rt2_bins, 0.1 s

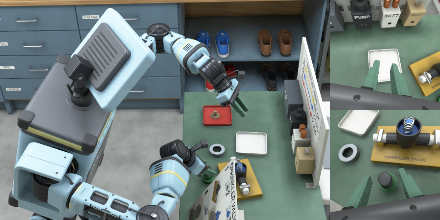R 462 110 65, 48 45 -76, 68 -73 0, 54. L 561 344 156, 63 -11 -77, -18 -98 -1, 22. Base. Camera 699 -1218 1501, -21 73 -65, 97 23 -5

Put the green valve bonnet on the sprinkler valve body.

0 128 128 127 128 128 128 129 128 128 128 128 128 128 203 128 128 128
